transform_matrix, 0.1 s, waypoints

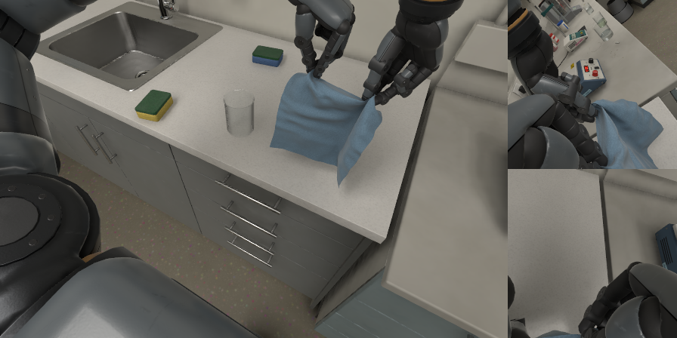R 525 55 227, -32 29 -90, 75 -51 -43, 0, tips 18 46 120, 24 54 123, 6 53 123, -14 43 57. L 520 152 250, 9 0 -100, -17 98 -1, 0, tips 16 -40 124, 24 -52 125, 6 -45 123, -14 -43 56. Camera 115 38 490, 53 31 -79, 50 -87 0
right matrix: 0.579 0.750 -0.320 0.525 0.813 -0.506 0.286 0.055 0.053 -0.426 -0.903 0.227; gripper: 0.000; thumb: 0.018 0.046 0.120; index: 0.024 0.054 0.123; middle: 0.006 0.053 0.123; ring: -0.014 0.043 0.057
left matrix: -0.980 -0.174 0.094 0.520 -0.174 0.985 0.002 0.152 -0.093 -0.015 -0.996 0.250; gripper: 0.000; thumb: 0.016 -0.040 0.124; index: 0.024 -0.052 0.125; middle: 0.006 -0.045 0.123; ring: -0.014 -0.043 0.056

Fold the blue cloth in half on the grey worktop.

right matrix: 0.568 0.757 -0.323 0.525 0.821 -0.499 0.276 0.055 0.047 -0.422 -0.905 0.226; thumb: 0.020 0.062 0.113; index: 0.023 0.044 0.119; middle: 0.006 0.044 0.118; ring: -0.013 0.042 0.058
left matrix: -0.980 -0.174 0.094 0.520 -0.174 0.985 0.002 0.152 -0.093 -0.015 -0.996 0.251; thumb: 0.021 -0.069 0.110; index: 0.023 -0.035 0.118; middle: 0.006 -0.035 0.117; ring: -0.013 -0.042 0.057
